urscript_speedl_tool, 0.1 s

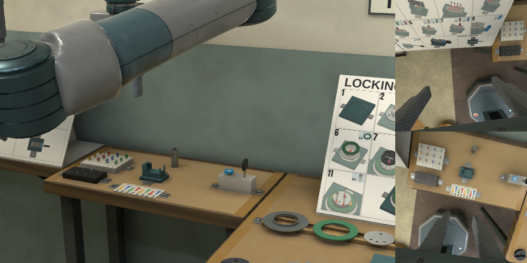R -160 345 1363, 0 100 -1, 93 0 -37, 47. L -524 284 1528, 0 100 0, 94 0 -35, 128. Camera 590, -1 31 95, 100 2 0

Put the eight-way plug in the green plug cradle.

speedl(in_tool([0.188, 0.017, 0.103, 0.00, 0.00, 0.06]), a=5) # right
rq_move(196) # right
speedl(in_tool([0.000, 0.000, 0.000, 0.00, 0.00, 0.00]), a=5) # left
rq_move(0) # left
